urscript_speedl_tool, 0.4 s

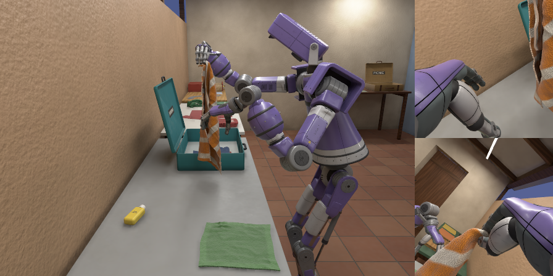R -20 56 1457, -8 70 -70, 1 -71 -71, 0, tips 16 46 121, 19 61 126, 4 57 124, -13 52 122. L 29 310 1209, -17 93 32, 93 26 -27, 80, tips 15 1 125, 21 -94 126, 4 -94 125, -12 -95 122. Base. Camera 683, -1 28 96, 100 2 0

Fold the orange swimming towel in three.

speedl(in_tool([0.000, 0.000, 0.000, 0.00, 0.00, 0.00]), a=5) # right
rq_move(255) # right
set_thumb([0.000, 0.000, 0.000]) # right
set_index([0.000, 0.000, 0.000]) # right
set_middle([0.000, 0.000, 0.000]) # right
set_ring([0.000, 0.000, 0.000]) # right
speedl(in_tool([0.009, -0.003, 0.000, 0.01, 0.05, -0.06]), a=5) # left
rq_move(43) # left
set_thumb([0.000, 0.000, 0.000]) # left
set_index([0.000, 0.000, 0.000]) # left
set_middle([0.000, 0.003, 0.000]) # left
set_ring([0.000, 0.003, 0.000]) # left
set_base([0.000, 0.000, 0.000])
